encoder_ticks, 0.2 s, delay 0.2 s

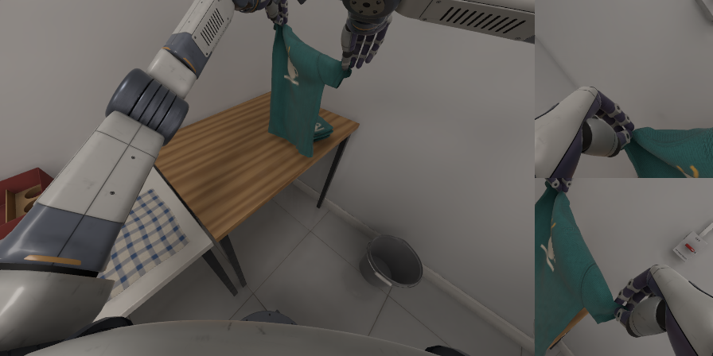R joints 126 32 -98 99 63 -90 82, 621 -148 383, 35 -12 -93, 88 -31 37, 0, tips 17 44 122, 22 58 126, 4 54 124, -13 51 122, -28 53 109. L joints 98 3 -48 31 66 -38 -10, 852 11 430, 59 -34 -73, -64 36 -68, 0, tips 14 -45 122, 22 -55 126, 3 -54 126, -13 -48 122, -28 -50 109. Torso joints 625. Base. Head 4 48. Camera 129 5 515, 67 5 -74, 7 -100 0
3479,2413,932,3173,2764,1026,2983,0,17,44,122,22,58,126,4,54,124,-13,51,122,-28,53,109,3160,2077,1505,2404,2802,1612,1937,0,14,-45,122,22,-55,126,3,-54,126,-13,-48,122,-28,-50,109,625,0,0,2048,2093,2595

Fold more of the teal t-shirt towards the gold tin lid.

3472,2411,929,3177,2757,1027,2993,0,18,63,113,20,43,120,4,49,122,-13,51,122,-28,53,109,3150,2083,1505,2413,2800,1615,1938,0,18,-64,113,20,-40,120,4,-47,122,-13,-48,122,-28,-51,109,625,0,0,2048,2093,2595
